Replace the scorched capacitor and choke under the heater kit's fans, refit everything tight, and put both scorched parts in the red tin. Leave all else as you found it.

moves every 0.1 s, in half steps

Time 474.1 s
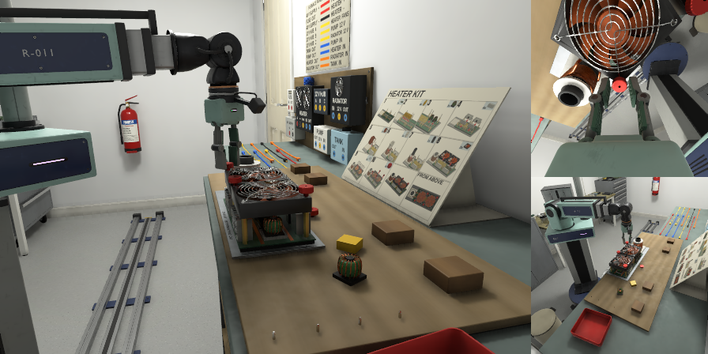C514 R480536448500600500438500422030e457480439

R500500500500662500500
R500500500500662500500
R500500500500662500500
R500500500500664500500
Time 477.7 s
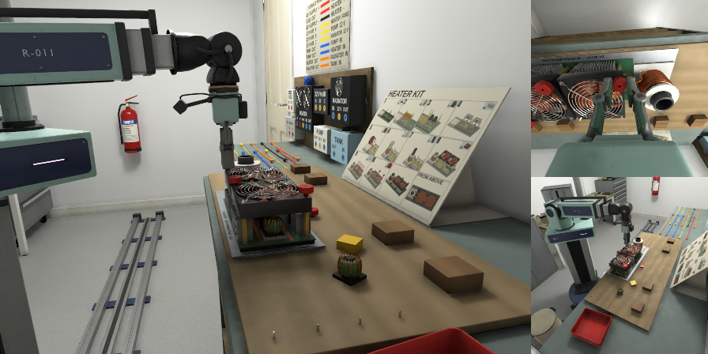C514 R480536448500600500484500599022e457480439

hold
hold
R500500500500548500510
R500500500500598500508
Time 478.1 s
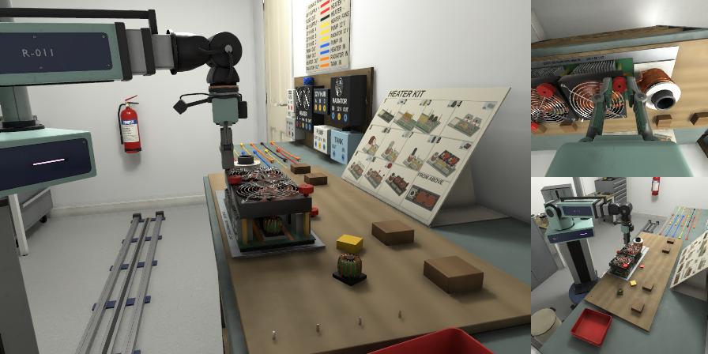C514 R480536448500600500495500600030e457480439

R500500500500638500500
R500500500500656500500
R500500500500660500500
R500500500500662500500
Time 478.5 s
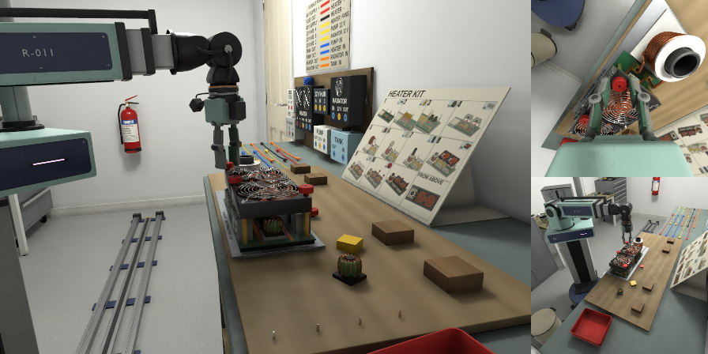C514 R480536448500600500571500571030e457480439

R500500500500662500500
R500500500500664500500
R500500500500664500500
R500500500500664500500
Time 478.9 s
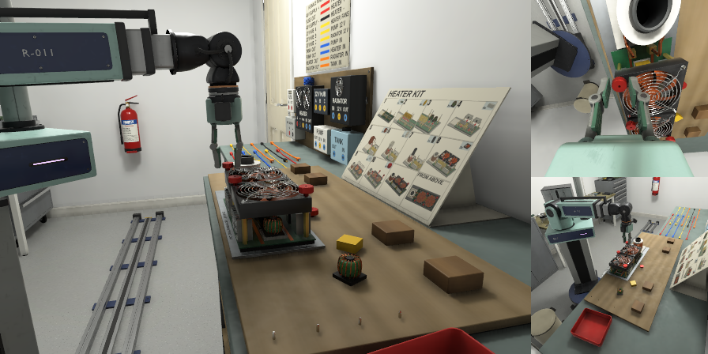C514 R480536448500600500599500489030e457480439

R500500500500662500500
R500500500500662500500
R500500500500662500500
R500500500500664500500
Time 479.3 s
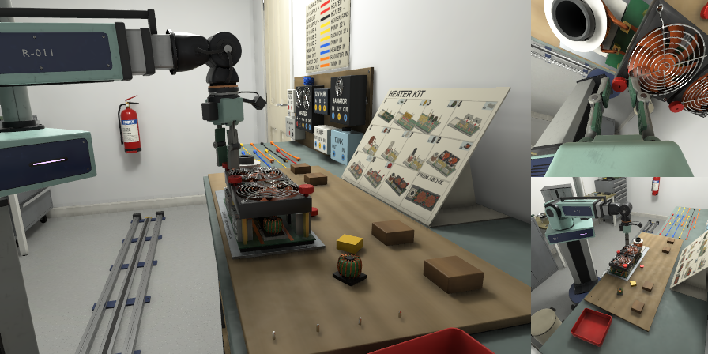C514 R480536448500600500554500416030e457480439

R500500500500664500500
R500500500500664500500
R500500500500662500500
R500500500500662500500
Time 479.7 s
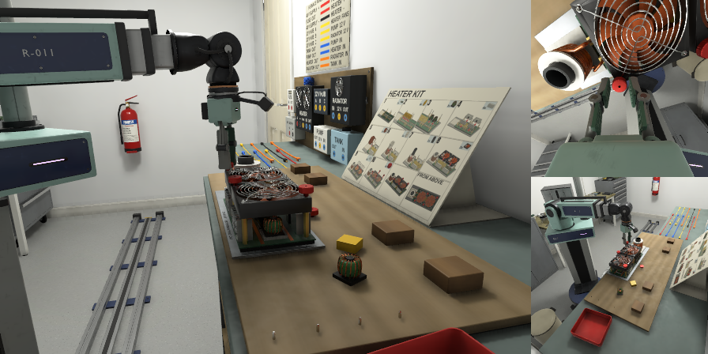C514 R480536448500600500478500402030e457480439

R500500500502662500500
R500500500502664500500
R500500500500664500500
R500500500500664500500
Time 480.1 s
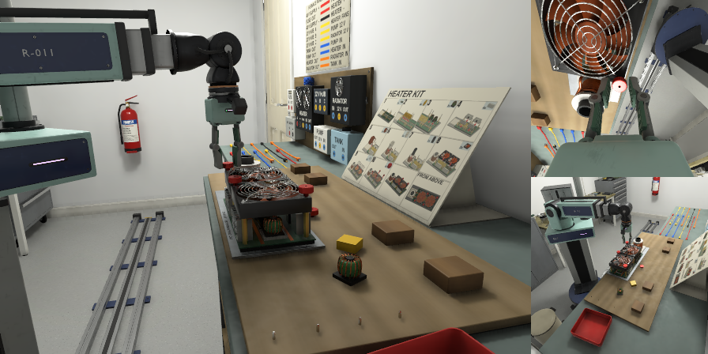C514 R480536448500600500406500467030e457480439

R500500500500662500500
R500500500500662500500
R500500500500662500500
R500500500500646500487
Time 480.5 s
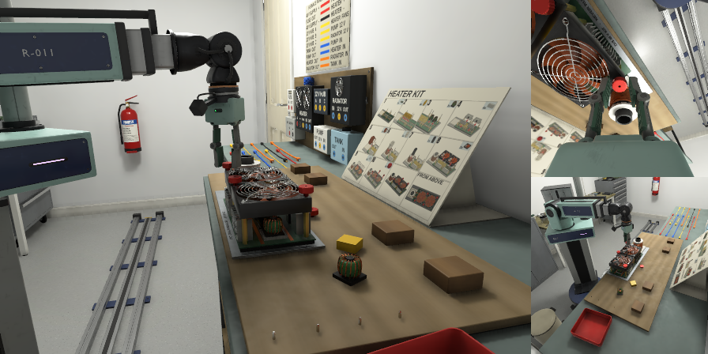C514 R480536448500600500415500552030e457480439

R500500500500564500500
R500500500500468500500
R500500500500392500500
R500500500500356500500
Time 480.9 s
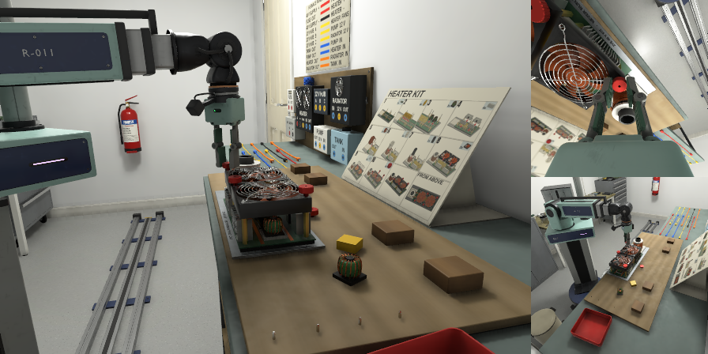C514 R480536448500600500409500541022e457480439

R500500500500344500500
R500500500500340500500
R500500500500338500500
R500500500500336500500
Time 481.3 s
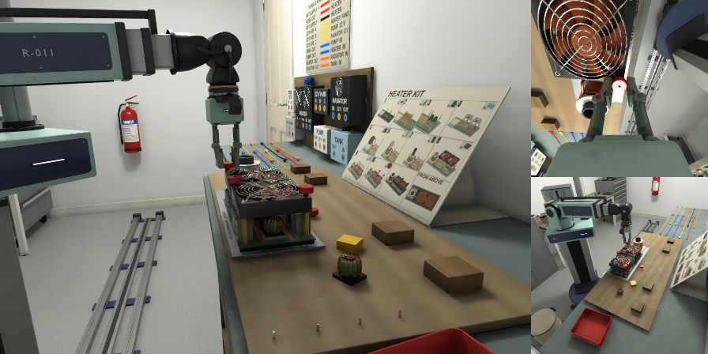C514 R480536448500600500410500456022e457480439

R500500500500336500500
R500500500500336500500
R500500500500338500500
R500500500500338500500
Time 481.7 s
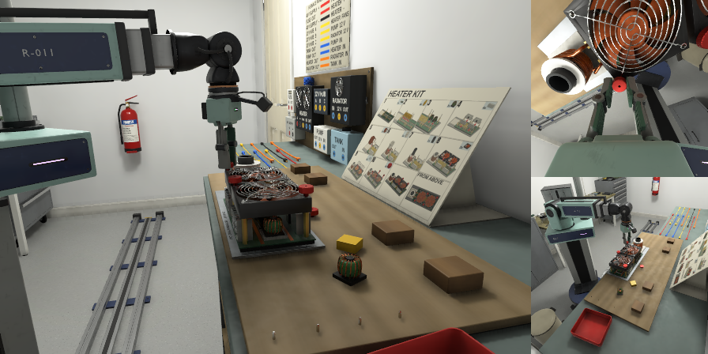C514 R480536448500600500478500402022e457480439

R500500500500338500500
R500500500500336500500
R500500500500336500500
R500500500500336500500
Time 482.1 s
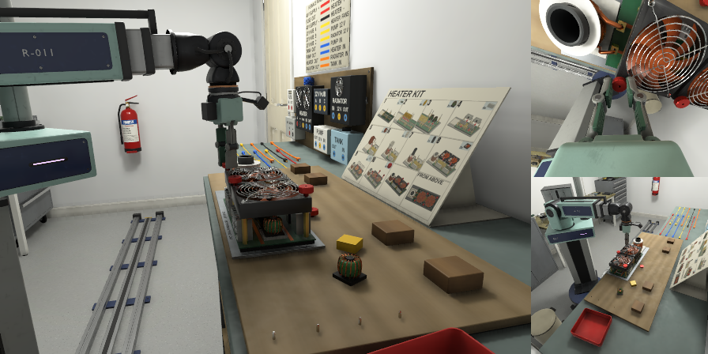C514 R480536448500600500563500422022e457480439

R500500500500336500500
R500500500500336500500
R500500500500338500500
R500500500500338500500
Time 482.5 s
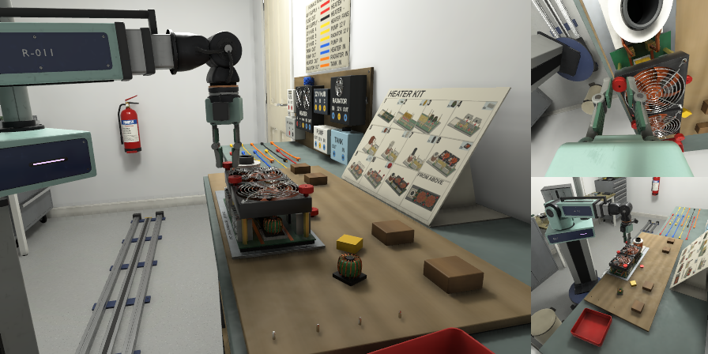C514 R480536448500600500599500490022e457480439

R500500500500338500500
R500500500500336500500
R500500500500336500500
R500500500500336500500
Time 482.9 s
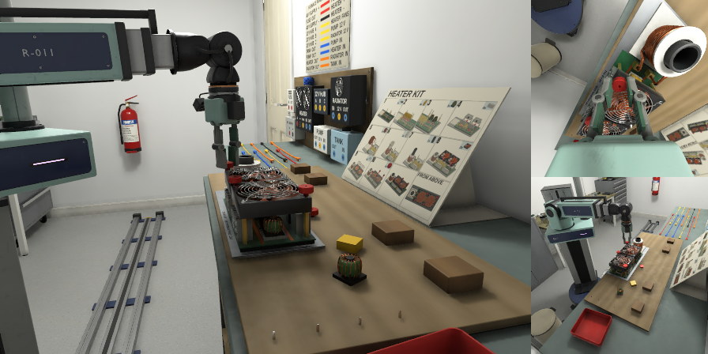C514 R480536448500600500562500579022e457480439

R500500500500336500500
R500500500500346500500
R500500500500388500500
R500500500500434500500
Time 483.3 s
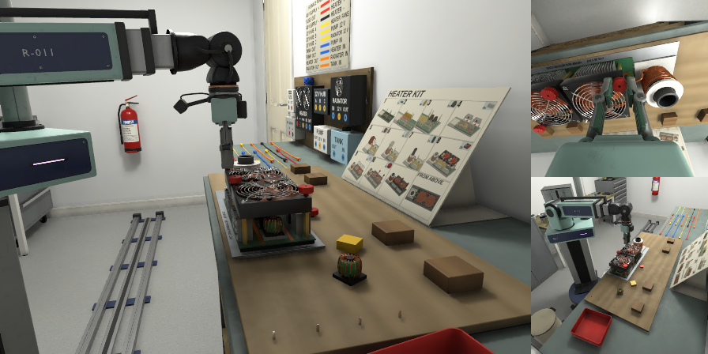C514 R480536448500600500490500600022e457480439

hold
hold
hold
hold
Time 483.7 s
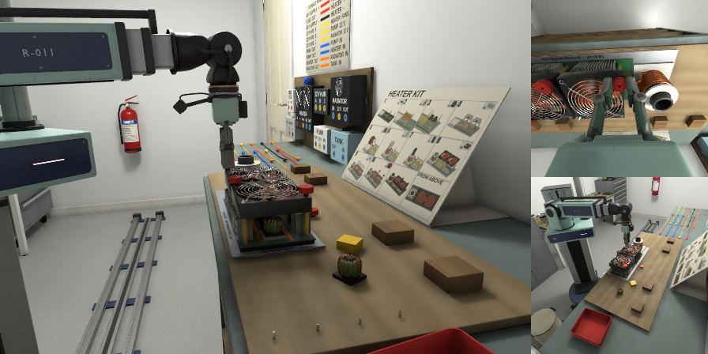C514 R480536448500600500483500598022e457480439

R500500500500550500510
R500500500500600500508
R500500500500640500500
R500500500500656500500
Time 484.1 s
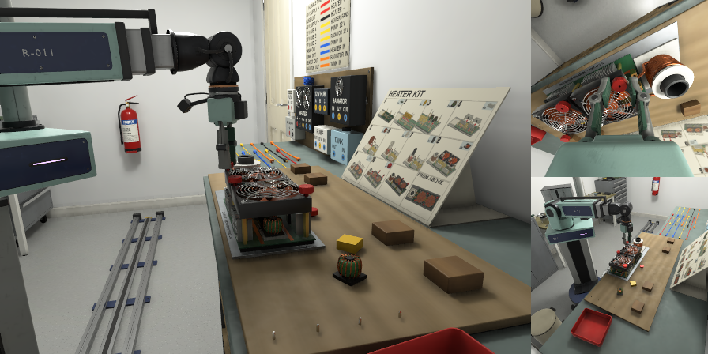C514 R480536448500600500534500594030e457480439

R500500500500660500500
R500500500500662500500
R500500500500662500500
R500500500500664500500
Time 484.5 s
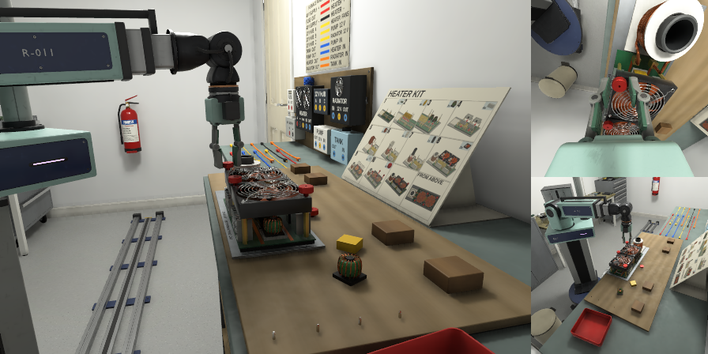C514 R480536448500600500594500533030e457480439

R500500500500664500500
R500500500500664500500
R500500500500662500500
R500500500500662500500
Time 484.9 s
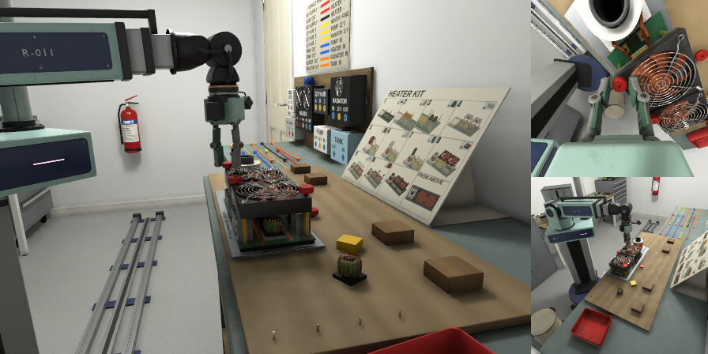C514 R480536448500600500590500457030e457480439

R500500500500662500500
R500500500500664500500
R500500500500664500500
R500500500500664500500
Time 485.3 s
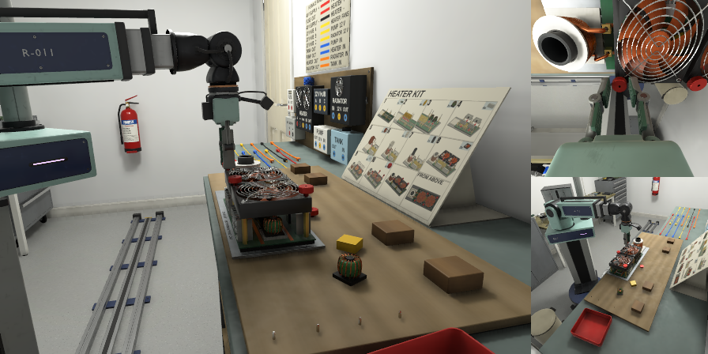C514 R480536448500600500511500401030e457480439

R500500500500662500500
R500500500500646500488
R500500500500564500500
R500500500500468500500
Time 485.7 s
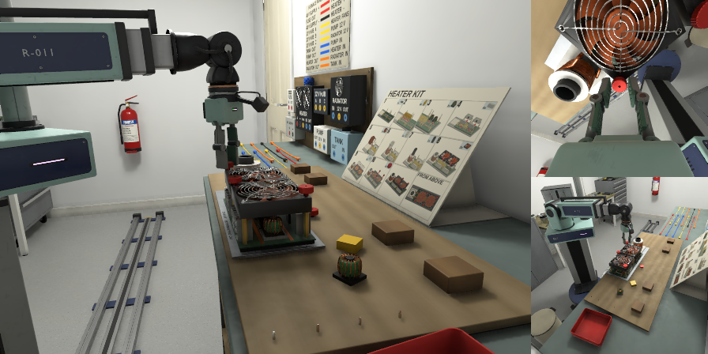C514 R480536448500600500450500413024e457480439

R500500500500392500500
R500500500500356500500
R500500500500342500500
R500500500500338500494
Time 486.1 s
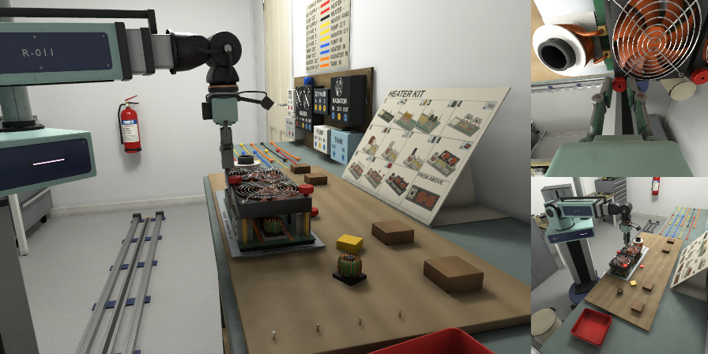C514 R480536448500600500523500403023e457480439

R500500500500338500500
R500500500500338500500
R500500500500336500500
R500500500500336500500
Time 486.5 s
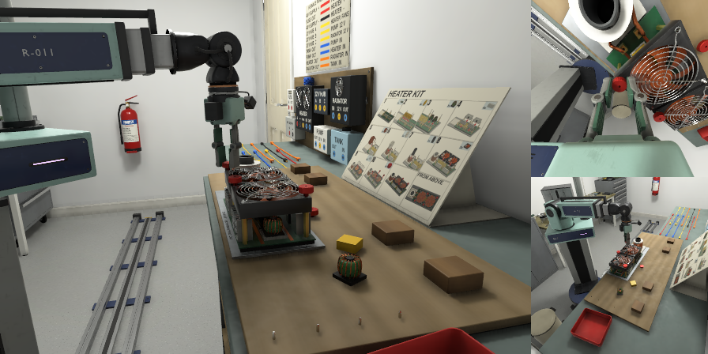C514 R480536448500600500590500457023e457480439

R500500500500336500500
R500500500500338500500
R500500500500338500500
R500500500500336500500
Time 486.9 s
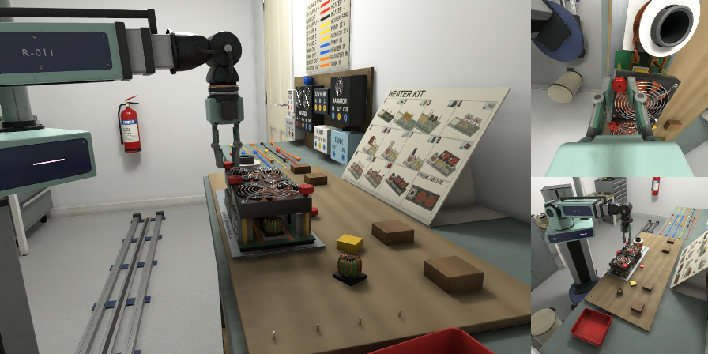C514 R480536448500600500590500544023e457480439

R500500500500336500500
R500500500500336500500
R500498500500338500500
R500496500500346500500
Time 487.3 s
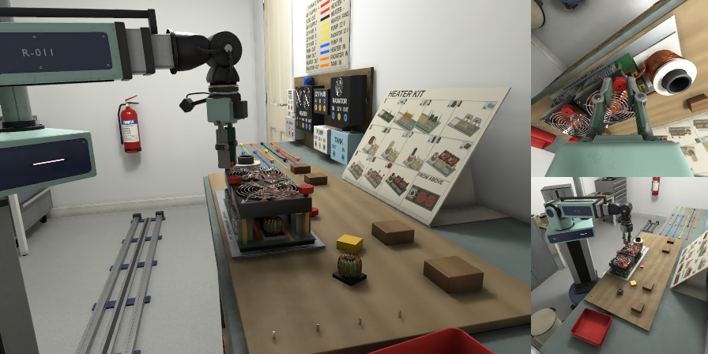C514 R480536448500600500522500598023e457480439

R500496500500386500500
R500498500
hold
hold
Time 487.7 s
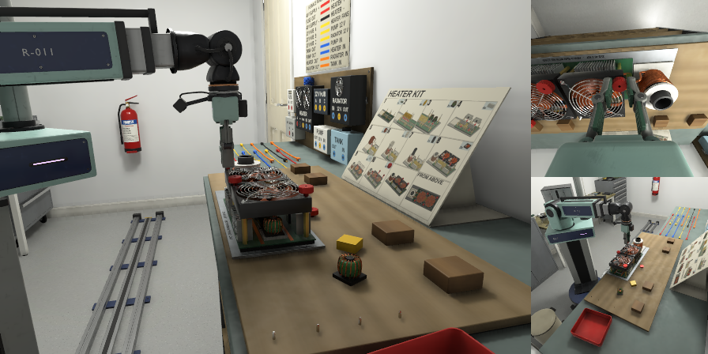C514 R480536448500600500484500599023e457479439

hold
hold
R500488500500502498500
R502474502502510496500
R508452510504530490500
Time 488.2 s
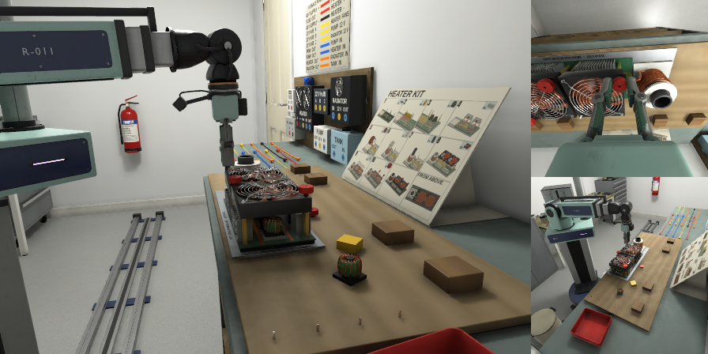C514 R480535448500600500484500599023e457478439

R515434525509556486500
R532426551515582485500
R546428580519602485500
R561450607520614491500
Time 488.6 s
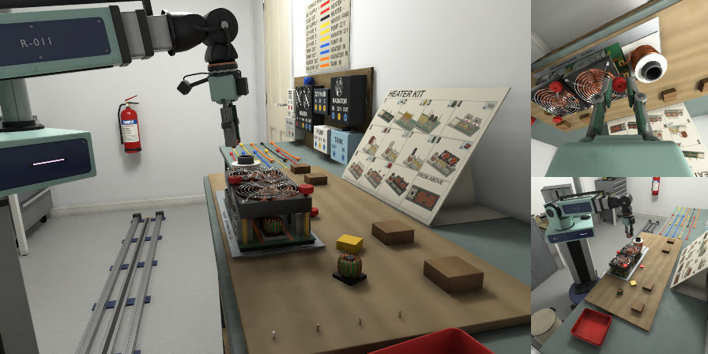C514 R483525453508600504515495599023e456470442

R566478625520618499500
R562514633518620507500
R550548634516620511500
R531578623511622515500
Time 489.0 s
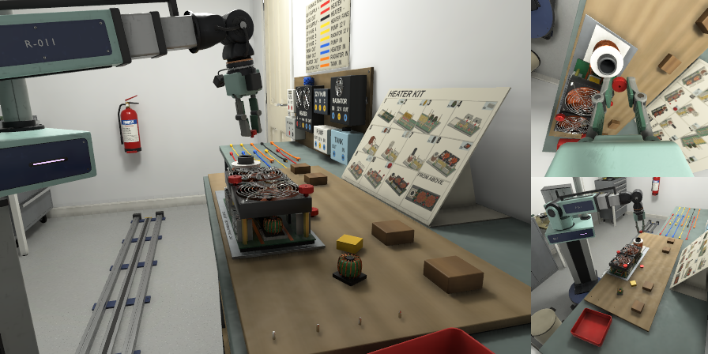C514 R493522473512599507571486569023e465469459

R511600611509622516500
R494614590505622518500
R483622571503616518500
R480618551499604516500
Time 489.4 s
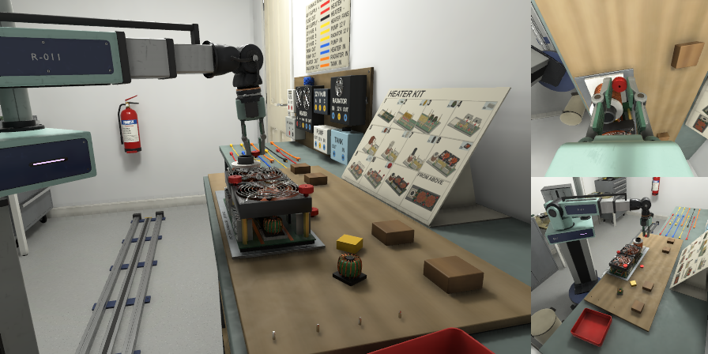C514 R495538490507600504599492509023e470483475

R481608533497586514500
R485590517496562510500
R492570510496538506500
R496546504498520504500
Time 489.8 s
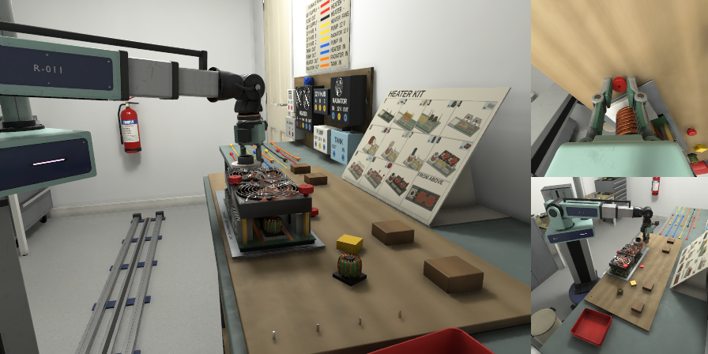C514 R492556496501600500593499462023e471496480

hold
R500510500
hold
hold
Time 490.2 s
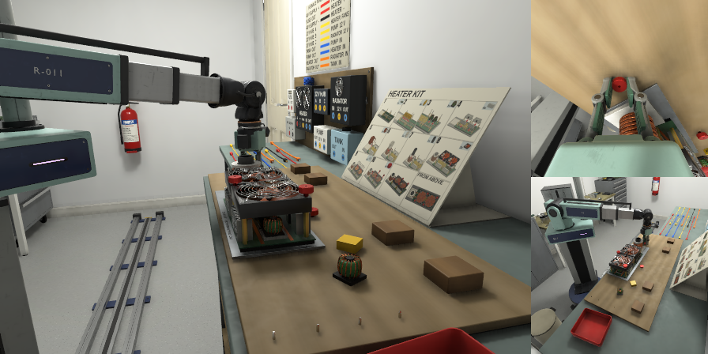C514 R491559496500600500591500459023e472499481

R500502500500500500510
hold
hold
hold
R500498500
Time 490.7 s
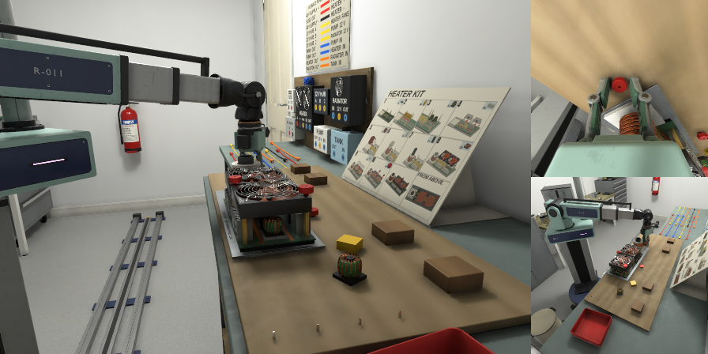C514 R491559496500600500591500459033e472499481

R500486500
R502472498500504498500
R508448490502516496500
R517428479506532492500
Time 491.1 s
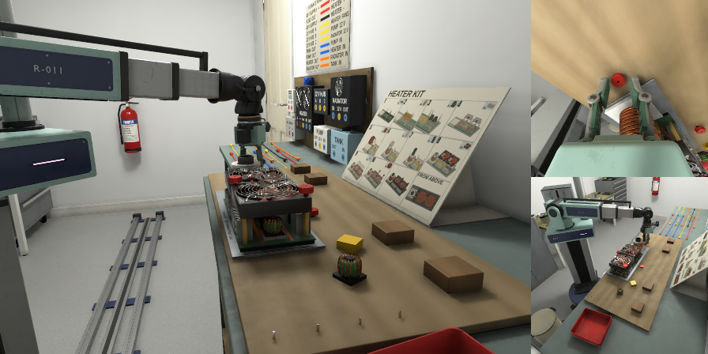C514 R492554495501600501589499455033e471496480

R528404461510558490500
R537388444512584491500
R539380430514606491500
R538382422516620493500
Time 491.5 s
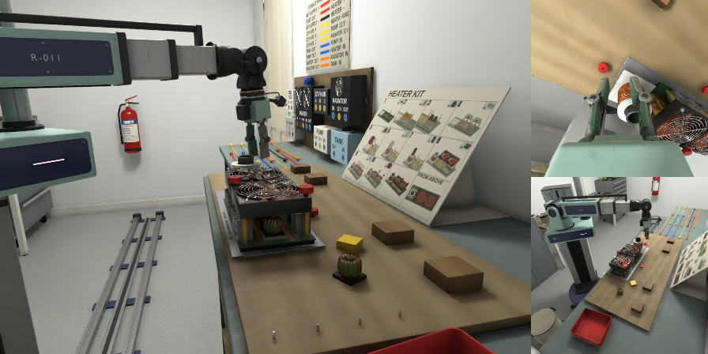C514 R498536486508600506560500420033e472482471

R532390417518628495500
R526398417520632497500
R520410415522634499500
R514418415522634499500
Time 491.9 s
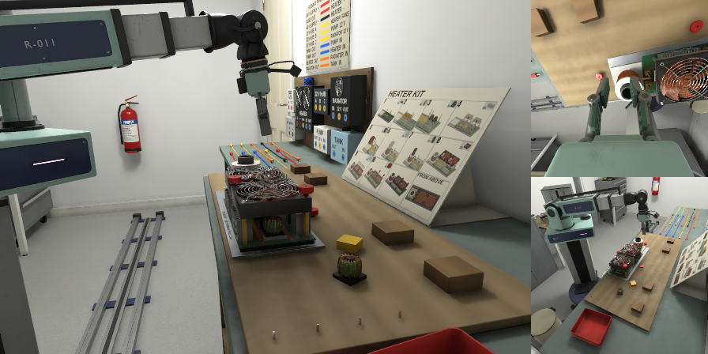C514 R502522475514599508501508400033e472468458

R508428414522634501500
R504434412524634503500
R498444410526634503500
R492452410526634505500
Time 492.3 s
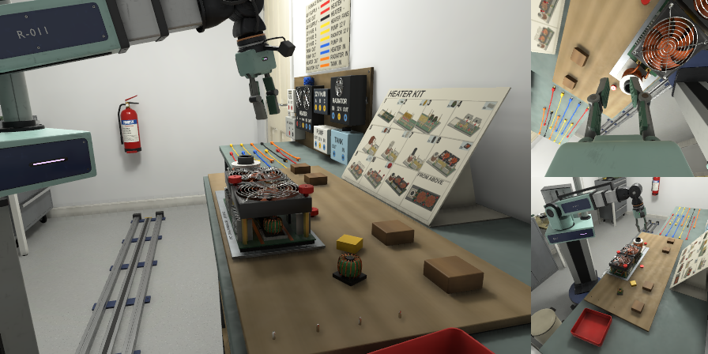C514 R503510459520598509428521434033e469460446

R484462407526634507500
R480472405526634507500
R474484401524634509500
R467496396524634509500
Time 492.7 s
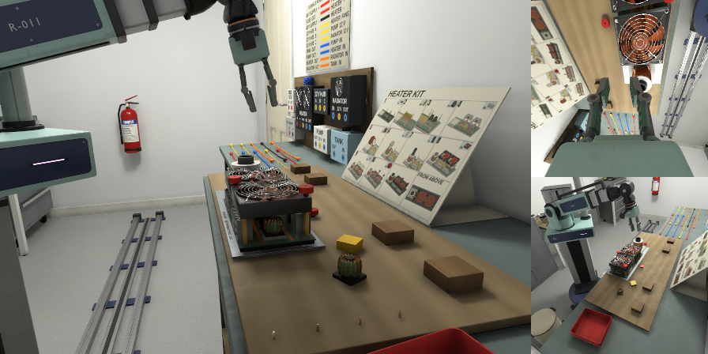C514 R499505444521597507402521503033e465456434

R459516392521632513500
R451536392519630515500
R447562396515624519500
R444586403509614524500
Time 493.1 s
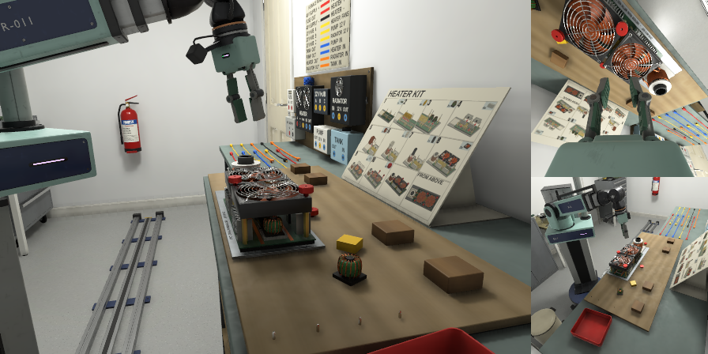C514 R492512426517599504427509568033e459460421

R451600424505594526500
R462606444501574528500
R475596467499550524500
R487582483497532518500
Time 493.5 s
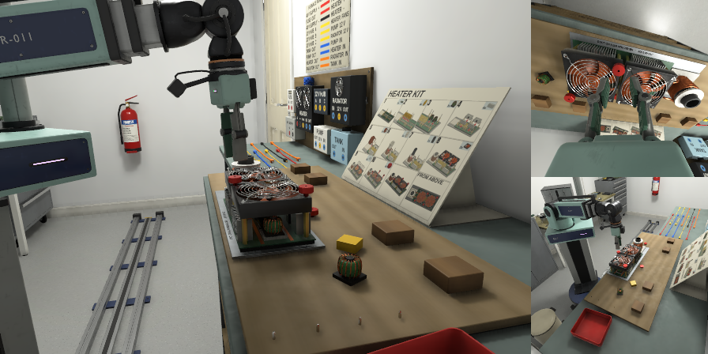C514 R486528418503600501459500591033e459472414

R494566494498518510500
R498554498
R498538500
R500522500500500500480
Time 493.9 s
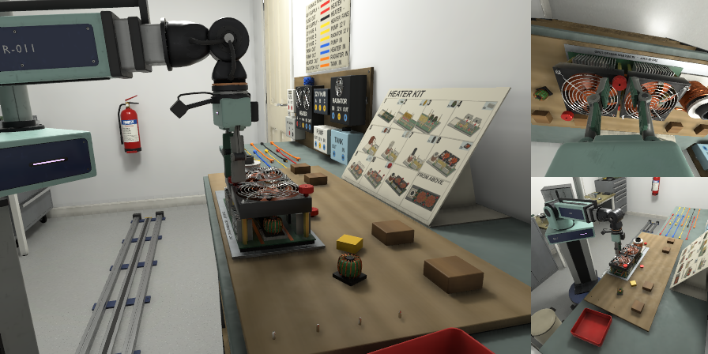C514 R486536417500600500464500593033e461480413

hold
hold
hold
hold
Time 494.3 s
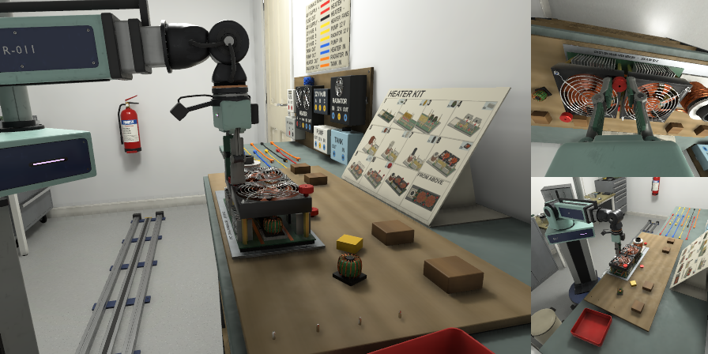C514 R486537417500600500464500593023e461480413

hold
R500500500500450500500
R500500500500400500500
R500500500500360500500
